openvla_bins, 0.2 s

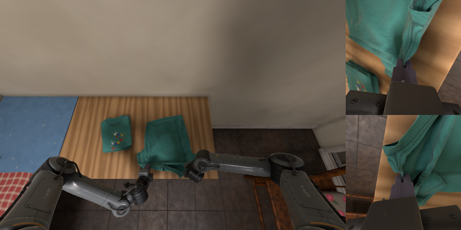R 97 334 814, -2 33 94, -44 -85 29, 3. L -151 315 811, 1 -21 98, 1 98 21, 4. Base. Head 0 66. Camera 925, 0 -41 -91

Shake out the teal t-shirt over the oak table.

131 111 112 140 130 146 0 129 115 116 117 132 126 0 128 128 128 128 128
